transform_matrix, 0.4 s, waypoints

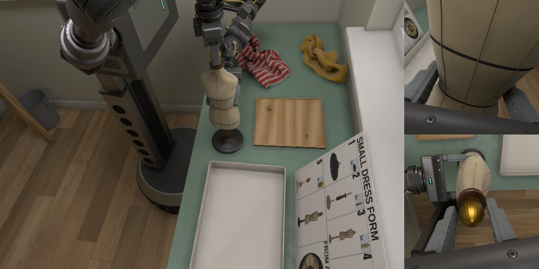R 397 -140 1206, 0 0 -100, 37 -93 0, 39. L 398 -143 1016, 16 -96 -23, -99 -16 0, 80. Camera 657 -747 1745, -31 51 -80, 93 33 -14
right matrix: 0.930 0.368 -0.004 0.397 0.368 -0.930 -0.003 -0.140 -0.005 0.001 -1.000 1.206; gripper: 0.039
left matrix: 0.038 -0.987 0.159 0.398 -0.224 -0.163 -0.961 -0.143 0.974 0.001 -0.227 1.016; gripper: 0.080

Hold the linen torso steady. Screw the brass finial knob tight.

right matrix: 0.227 0.974 -0.003 0.397 0.974 -0.227 0.001 -0.140 0.000 -0.003 -1.000 1.205
left matrix: 0.039 -0.986 0.164 0.398 -0.226 -0.169 -0.959 -0.144 0.973 0.000 -0.229 1.016; gripper: 0.074
